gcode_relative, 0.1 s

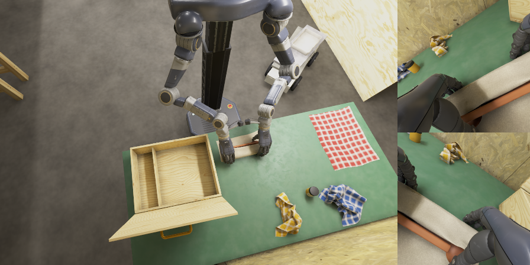R 538 -90 869, 3 14 -99, 100 -1 3, 88, tips 15 -3 125, 21 100 126, 4 102 125, -13 100 121, -28 98 105. L 538 71 869, 3 -14 -99, -100 1 -3, 84, tips 15 0 126, 21 -97 126, 4 -101 125, -13 -100 122, -27 -99 105. Base. Camera 859 -351 2060, -38 9 -92, 24 97 0

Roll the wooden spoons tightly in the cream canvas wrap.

T1 G91 G1 X0.8 Y-0.3 Z-0.4 A0.0 B0.0 C0.0 S78.5
T2 G91 G1 X0.0 Y0.0 Z0.0 A0.0 B0.0 C0.0 S75.5
T2 M100 (index) 0.0 1.0 -0.2
